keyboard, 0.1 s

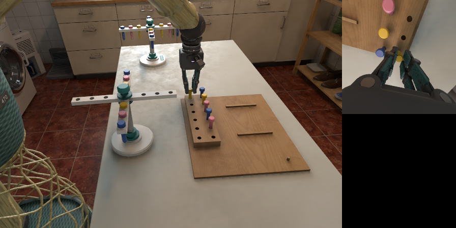R 62 488 792, 0 100 0, -100 0 -7, 17. Base. Camera 573, -2 62 79, 100 2 0

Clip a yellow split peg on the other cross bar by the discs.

> a1 r10 x17
